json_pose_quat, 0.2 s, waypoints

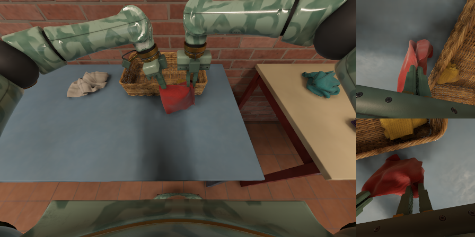R 556 -52 175, -1 -1 -100, 2 -100 1, 12. L 556 62 164, -1 -26 -97, 100 1 -1, 3. Base. Head 0 56. Camera 165 0 496, 56 0 -83, 0 -100 0
{"right": {"position": [0.556, -0.052, 0.175], "rotation": [0.003, 1.000, 0.010, -0.005], "gripper": 0.012}, "left": {"position": [0.556, 0.062, 0.164], "rotation": [0.090, 0.698, 0.705, -0.095], "gripper": 0.003}, "base": [0.000, 0.000, 0.000], "head": [0.001, 0.978]}

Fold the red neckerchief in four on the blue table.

{"right": {"position": [0.536, -0.053, 0.165], "gripper": 0.006}, "left": {"position": [0.537, 0.062, 0.154], "rotation": [0.089, 0.697, 0.705, -0.096], "gripper": 0.001}}
